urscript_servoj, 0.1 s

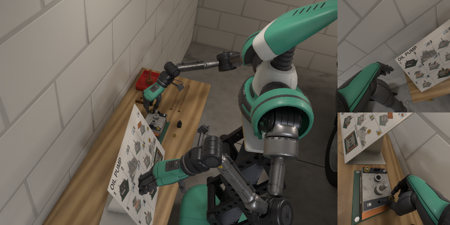R joints 25 43 -36 108 49 -63 -1, 468 -145 86, -1 -1 -100, 77 63 -1, 6, tips 15 33 124, 15 64 125, 6 43 72, -9 40 64, -21 39 58. L joints 2 57 41 118 66 -101 4, 372 465 342, 0 0 -100, -100 0 0, 96, tips 15 12 123, 21 -106 124, 4 -106 125, -13 -107 122, -28 -104 102. Torso joints 370. Base. Camera 390 1023 1132, 0 -74 -67, -99 -9 11
servoj([0.4361, 0.7538, -0.6272, 1.8807, 0.8577, -1.0976, -0.0126]) # right
rq_move(239) # right
set_thumb([0.015, 0.033, 0.124]) # right
set_index([0.015, 0.064, 0.125]) # right
set_middle([0.006, 0.043, 0.072]) # right
set_ring([-0.009, 0.040, 0.064]) # right
set_little([-0.021, 0.039, 0.058]) # right
servoj([0.0290, 0.9867, 0.7168, 2.0540, 1.1543, -1.7663, 0.0675]) # left
rq_move(0) # left
set_thumb([0.015, 0.012, 0.123]) # left
set_index([0.021, -0.106, 0.124]) # left
set_middle([0.004, -0.106, 0.125]) # left
set_ring([-0.013, -0.107, 0.122]) # left
set_little([-0.028, -0.104, 0.102]) # left
set_torso([0.370])
set_base([0.000, 0.000, 0.0000])

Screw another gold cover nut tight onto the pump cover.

servoj([0.4348, 0.7615, -0.6263, 1.8733, 0.8908, -1.0806, -0.0558]) # right
rq_move(241) # right
set_thumb([0.015, 0.034, 0.124]) # right
set_middle([0.006, 0.044, 0.075]) # right
set_ring([-0.010, 0.040, 0.066]) # right
set_little([-0.021, 0.039, 0.059]) # right
servoj([0.0286, 0.9862, 0.7187, 2.0550, 1.1546, -1.7676, 0.0671]) # left
set_base([0.000, 0.000, -0.0001])
